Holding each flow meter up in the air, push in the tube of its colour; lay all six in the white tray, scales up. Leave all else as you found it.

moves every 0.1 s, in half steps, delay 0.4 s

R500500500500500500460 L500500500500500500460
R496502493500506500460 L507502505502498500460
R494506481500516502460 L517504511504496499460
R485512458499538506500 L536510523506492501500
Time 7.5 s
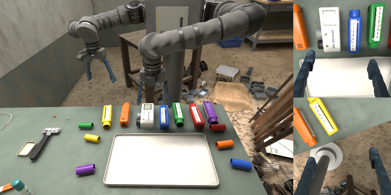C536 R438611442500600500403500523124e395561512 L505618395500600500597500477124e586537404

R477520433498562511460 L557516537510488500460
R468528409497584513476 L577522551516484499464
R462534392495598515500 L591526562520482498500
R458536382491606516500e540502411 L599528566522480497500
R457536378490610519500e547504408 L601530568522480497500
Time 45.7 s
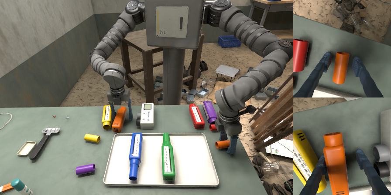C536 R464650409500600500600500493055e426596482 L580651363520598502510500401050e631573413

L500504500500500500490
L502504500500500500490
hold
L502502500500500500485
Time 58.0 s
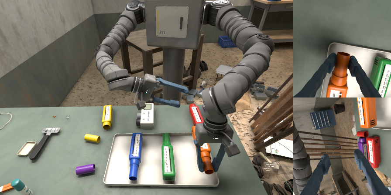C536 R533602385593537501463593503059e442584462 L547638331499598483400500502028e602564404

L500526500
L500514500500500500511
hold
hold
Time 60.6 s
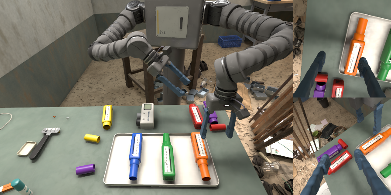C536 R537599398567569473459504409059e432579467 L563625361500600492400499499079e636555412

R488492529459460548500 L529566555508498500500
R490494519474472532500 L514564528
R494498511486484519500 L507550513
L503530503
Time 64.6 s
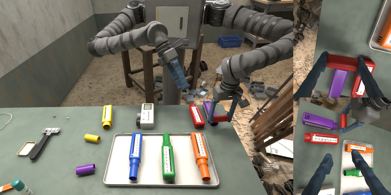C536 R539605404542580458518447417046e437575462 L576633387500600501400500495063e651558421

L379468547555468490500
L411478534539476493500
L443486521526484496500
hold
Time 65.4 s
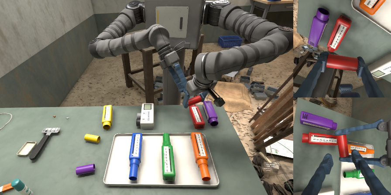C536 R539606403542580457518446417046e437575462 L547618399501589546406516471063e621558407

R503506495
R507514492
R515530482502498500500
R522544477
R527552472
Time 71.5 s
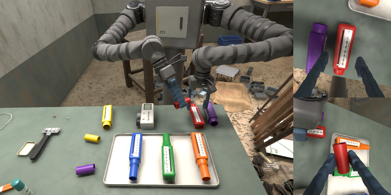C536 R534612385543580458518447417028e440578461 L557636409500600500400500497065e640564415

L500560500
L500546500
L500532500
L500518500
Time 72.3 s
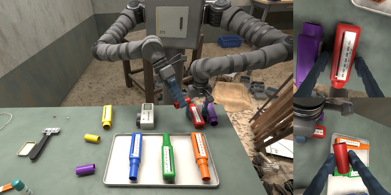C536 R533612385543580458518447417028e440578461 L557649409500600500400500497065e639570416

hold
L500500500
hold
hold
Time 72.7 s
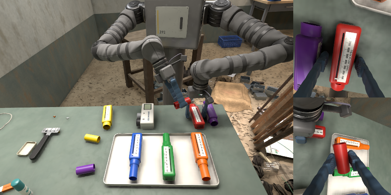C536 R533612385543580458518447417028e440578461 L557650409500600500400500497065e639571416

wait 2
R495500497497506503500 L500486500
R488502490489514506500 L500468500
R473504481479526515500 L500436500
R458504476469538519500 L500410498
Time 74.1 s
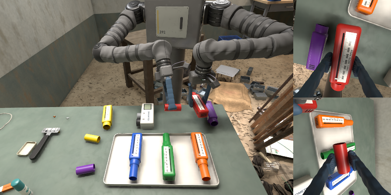C536 R521613381507567426501426433028e440581462 L555627405499600500401499486043e639561415

R494500520469530515500 L446480395506408511500
R512502508481518508500 L457484415506426509500
R518504500491510504500 L473490444503452505500
R516504497 L485494469
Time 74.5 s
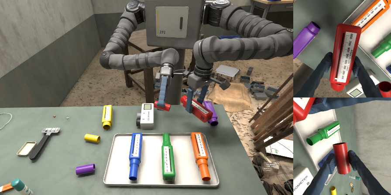C536 R511613385476543413495410457028e446593465 L546621388493600502421495439043e632562411

L493498487500488502500
hold
hold
L500500500
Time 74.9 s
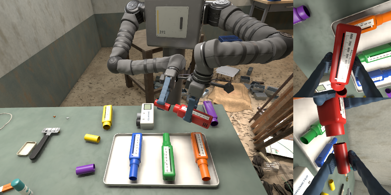C536 R512613386464531412496405468028e456602467 L539618375487599502451495413043e623564408

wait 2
R503498497500498500500
R507498496
R513498493500496500500
R516500490
R518500490500496500500
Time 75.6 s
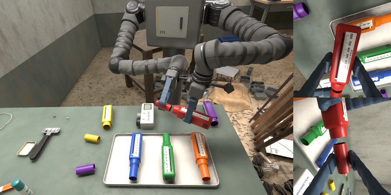C536 R512613386464531412496405468028e456602467 L539618374487599502453495412043e623564408

R516500490
R513500493
hold
hold
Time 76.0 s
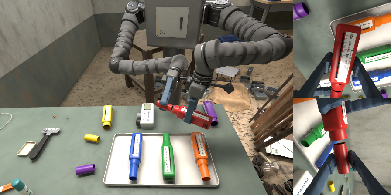C536 R514613385465531412496405468028e457601466 L539618374487599502453495412043e623564408

hold
hold
R507502496
R515502493
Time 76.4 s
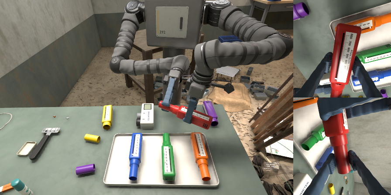C536 R516613384466531411497405468028e458600465 L539618374487599502453495412043e623564408

R520502489
R524502489
R526502488
R524502489
R524502489 L495500505500502500500
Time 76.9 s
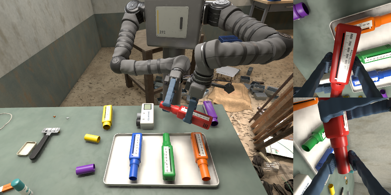C536 R517614383466531411497405468028e459600465 L539618374487599501453495412043e623564408

R523502491 L493498506
R517502492
hold
hold
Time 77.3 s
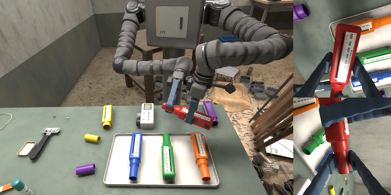C536 R520614382465531412497405468028e462600464 L540618373487599501454495411043e623564408

hold
R504500501
R495498507e490496500
R490498508e484496501
R488498509e482496502
R489498506
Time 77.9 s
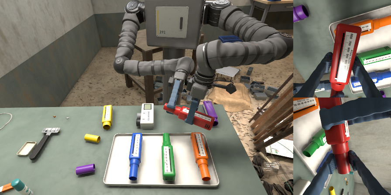C536 R521614381465531411497405468028e464600463 L540618373487599501454495411043e624564408

hold
hold
hold
R500500500
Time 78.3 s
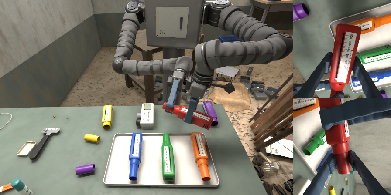C536 R520614382466531411496405468028e462600463 L539618374487599501453495412043e623564408

hold
hold
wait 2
R500500500
hold
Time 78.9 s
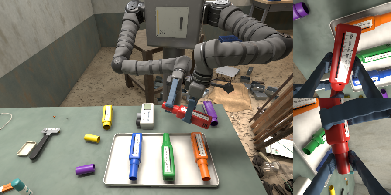C536 R519614383466531411496405468028e461600464 L539618374487599501453495412043e623564408

hold
hold
R500500500500500500520
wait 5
R498500502
R493496514
R487492525
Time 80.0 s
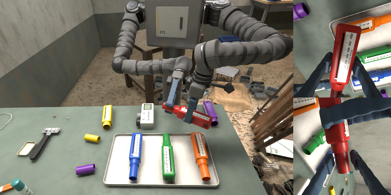C536 R519614382466531411496405468048e461600464 L539618374487599501453495412043e623564408

R479486546 L499502494500506498500
R476482557 L497504486498516498500
R479482554 L491508467495538495500
R485486542 L487512450492560493500
R491492524 L482518428490584492500
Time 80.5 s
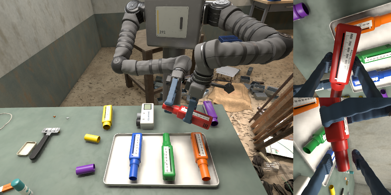C536 R519613384466531411496405468048e460601464 L539618374487599501453495412043e623564408

R494496511 L479522414490600490500
L477522407489608488500
L477524405491608488500
L480536416494598489500
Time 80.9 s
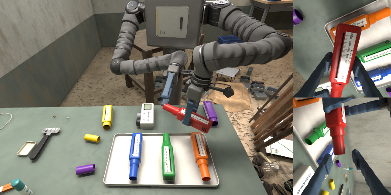C536 R516611392467531411496405468048e457605469 L538619370489599502439495421043e619562407

L483548430494582491500
L489560451495558495500
L494564471495536497500
L497554486498518498500
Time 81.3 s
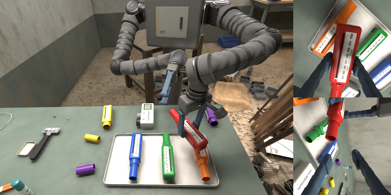C536 R515610394466531411496405468048e457606470 L534623355497600502404497471043e601556403

L499538494
L500520498
hold
hold
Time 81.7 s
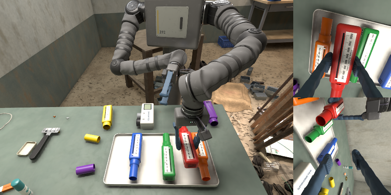C536 R515610394466531411496405468048e457606470 L532631348500600501400500501043e594558403

hold
L498504500
L498512500
L496528501
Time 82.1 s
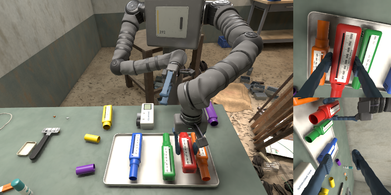C536 R515610394466531411496405468048e457606470 L532636347500600500400500504043e592560404

L497542503
L497556503498498500500
L498560502
L498552500
L500540500
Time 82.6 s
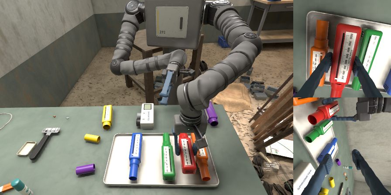C536 R515610394466531411496405468048e457606470 L532638347500600500400500504043e591562404

L500524500
L500514500500500500510
L500506500500500500508
hold
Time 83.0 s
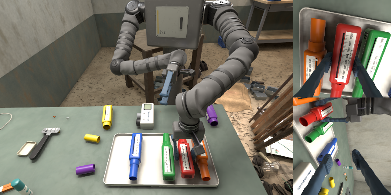C536 R515610394466531411496405468048e457606470 L532646347500600500400500503043e591566405

hold
hold
hold
hold
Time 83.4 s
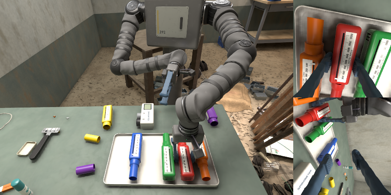C536 R515610394466531411496405468048e457606470 L532649347500600500400500503043e590568405

hold
R485502495502504491540 L500488500
R467506489504506483540e473494506 L500470500
R431512476506514464540e446490516 L500440500
R399518467509520447540e422486525 L498412500
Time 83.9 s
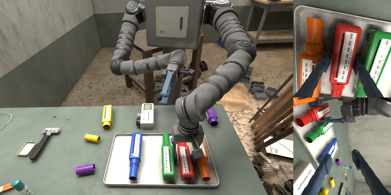C536 R515610394466531411496405468048e457606470 L531649347500600500400500503051e590568405

R370522459511528430529e408488539 L493390504502496502500
R351524457513534421500e404488548 L480382513505488503500
R343526459514540417500e409490553 L455388530509470504500
R338526462516546415500e421490550 L430398546514450507500
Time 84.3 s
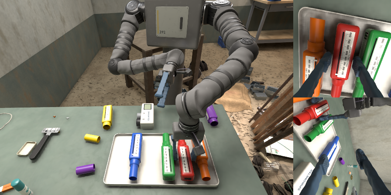C536 R507612391467539414480408466088e451605472 L532642347500600499400500503051e592564404

R337526466518552416500e434488543 L400412565520432508500
R333526469521558418500e446486534 L381422575524420509500
R335526475524564421500e458482522 L371426582528414508500
R334528479524568425500 L367430585530410508500
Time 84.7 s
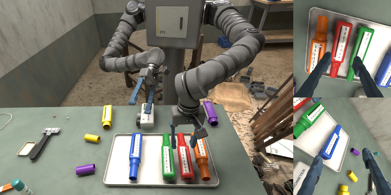C536 R483616384471559424438429468095e437603479 L526624351498600502400498491051e591555403

R341530484526570431500 L367430586534410505500
R348534488525568437500 L367430586535410502500
R374546493524560450500 L367430585537412500500
R403560497519548463500 L372432581538416498500
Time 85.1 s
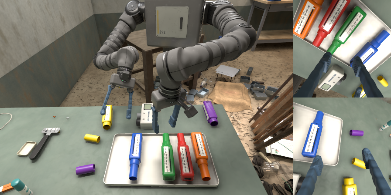C536 R461620380478576438409461485095e431602483 L510614361491599511411497454051e584553404

R442568498513530477500 L390442569534428497500
R469566499506516489500 L414454556528444496500
R488548501 L445470537518464498500
R496530501 L469484519510480500500
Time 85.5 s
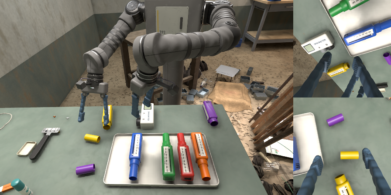C536 R436627378488590458402496519095e427597482 L487601376480595524448510415051e568550407

L487494507
hold
hold
R500500500
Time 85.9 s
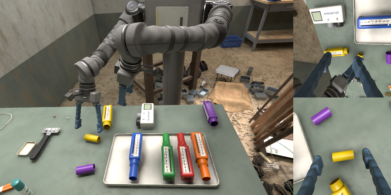C536 R432635378490592461403500526095e428599483 L476595383475592530471522407051e560549410

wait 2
R500510498
R499520496
R499542494
R498556492
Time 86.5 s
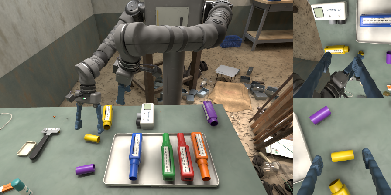C536 R432636378489591461403500526095e428599483 L475595383474592530472523407051e560549410

R498564490
R498562490
R499548494
R499532496
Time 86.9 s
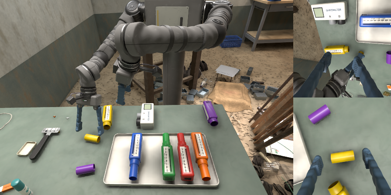C536 R432640378489591461403500526095e428600484 L475595383474592530472523407051e560549410

hold
R500508498
hold
R500502500500500500460
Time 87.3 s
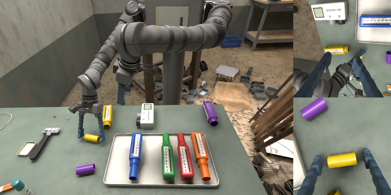C536 R432649376490591461403500526095e431603484 L475595383474592530472523407051e560549410

R500500500500500500460
R500500500500500500460
hold
R500500500500500500462
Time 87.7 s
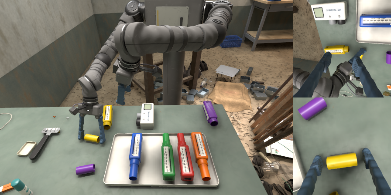C536 R432650376489591461403500526095e431603484 L475595383474592530472523407051e560549410

hold
hold
hold
hold
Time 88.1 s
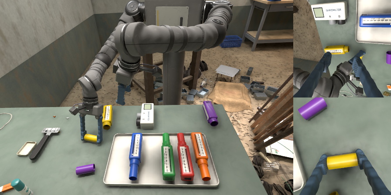C536 R432650376489591461403500526064e431603484 L475595383474592530472523407051e560549410

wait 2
R500486500 L491502506502496500494e491510504
R500470500 L483506514504492499500
R500438500 L469518525508484498500
R500410502 L458528532510480498500
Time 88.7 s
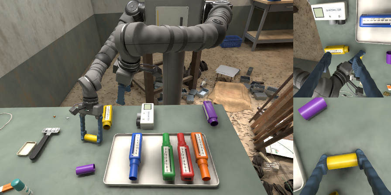C536 R432650376489591461403500526064e431603484 L475595383474592530472523407051e560549410

R499388506498498502500 L456538534510482498500
R501378516497496505500 L462540531508486498500
R514386536490490512500 L474534522
R534400554486486519500 L485524514
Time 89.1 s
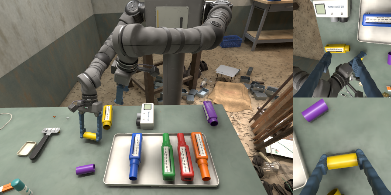C536 R432645376489591460403500526064e430602484 L472597386473591531477525406048e559551411

R568426569481482525500 L492512508
R602446572481480525500 L497506503
R626462562482482522500
R632472551486484519500
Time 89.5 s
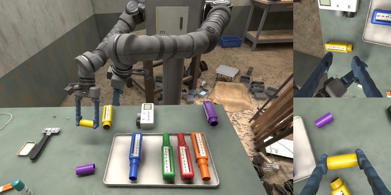C536 R433625380486589456403496522064e425598485 L467603390472590533484529406045e555556413

R614482536491488514500
R599490523494490510500
R586492518
hold
